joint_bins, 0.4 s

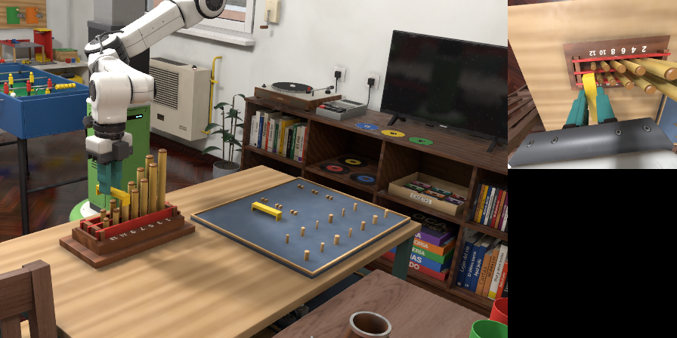R joints 97 65 -85 81 65 -90 -24, 614 -528 164, 0 1 -100, -12 99 1, 19. Torso joints 541. Base. Camera 1621 -1225 658, -61 72 -33, 74 66 8

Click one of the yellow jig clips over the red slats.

124 118 127 89 120 150 116 1 128 128 128 128
